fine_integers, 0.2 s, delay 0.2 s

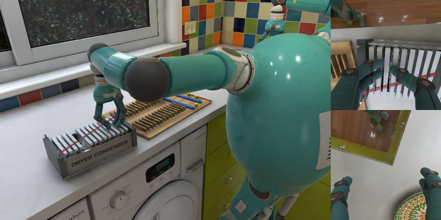R 311 -348 201, 1 1 -100, 84 54 1, 126, tips 0 -75 146, 12 74 147, -12 74 147. L 237 530 100, -1 -3 -100, -14 99 -3, 12, tips 0 16 145, 12 -13 147, -12 -13 147. Base. Camera -514 767 525, 77 -46 -45, -52 -85 -3
31108,-34789,20106,15037,27529,146,12610,0,-7491,14558,1152,7365,14673,-1151,7365,14673,23664,53031,9987,2168,-31247,430,1233,0,1639,14492,1151,-1290,14707,-1152,-1319,14660,0,0,0

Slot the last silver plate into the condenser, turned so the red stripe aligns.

31106,-34781,20112,15021,27549,151,12610,0,-7487,14560,1151,7360,14675,-1152,7360,14675,24163,52425,12408,2311,-31322,-36,1722,0,1839,14492,1151,-1698,14709,-1152,-1624,14661,0,3,0
